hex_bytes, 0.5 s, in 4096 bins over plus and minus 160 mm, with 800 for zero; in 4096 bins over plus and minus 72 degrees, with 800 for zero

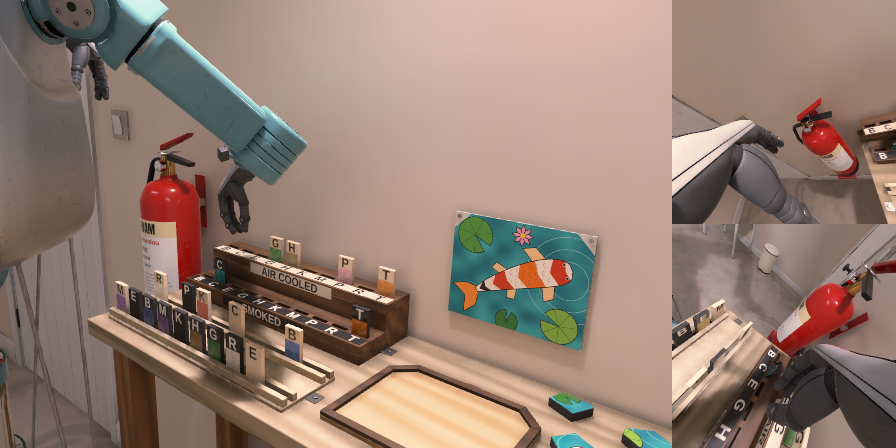R -197 312 1140, 21 96 -20, -65 29 70, 19, tips 15 30 124, 22 64 125, 4 64 125. L -501 47 1155, 0 100 0, -9 0 -100, 96, tips 15 12 123, 21 -106 124, 4 -106 125. Base. Camera 489, 1 26 97, 100 -3 0

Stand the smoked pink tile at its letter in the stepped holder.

AC09059A2791682231CD2800800800800800800800800800800800800800800800000800800800800800800800800800800800800
